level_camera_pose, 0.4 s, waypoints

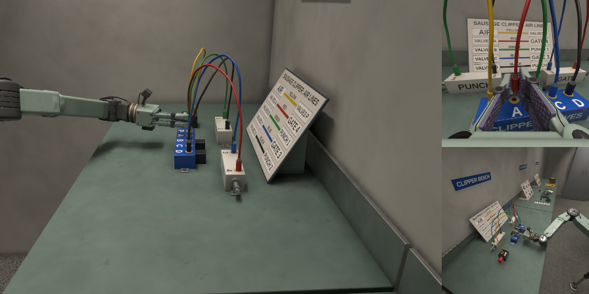R -108 354 1087, 99 8 -10, -10 -1 -99, 14. Base. Camera 452, 1 38 93, 100 -2 0
R473588522599508490490499401014 B500500500

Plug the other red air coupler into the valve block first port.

R473591522599508490490498401000
